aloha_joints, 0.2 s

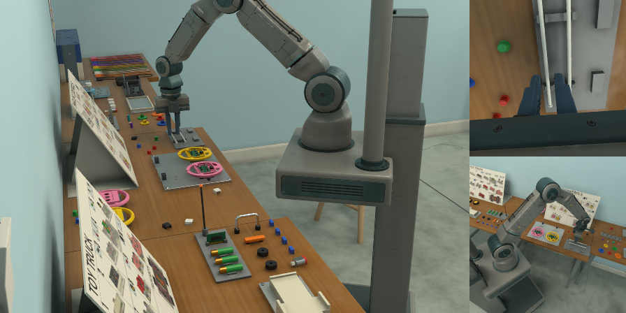R joints 6 42 -11 97 12 42 36, 583 -131 41, 0 1 -100, -86 -51 0, 16. Torso joints 471. Base. Camera -94 1601 674, 24 -90 -37, -97 -25 -3
[0.110, 0.732, -0.194, 1.694, 0.203, 0.736, 0.627, 0.15, 0.471, 0.000, 0.000, 0.000]

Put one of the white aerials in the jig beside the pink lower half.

[0.113, 0.753, -0.189, 1.696, 0.208, 0.712, 0.623, 0.15, 0.471, 0.000, 0.000, 0.000]
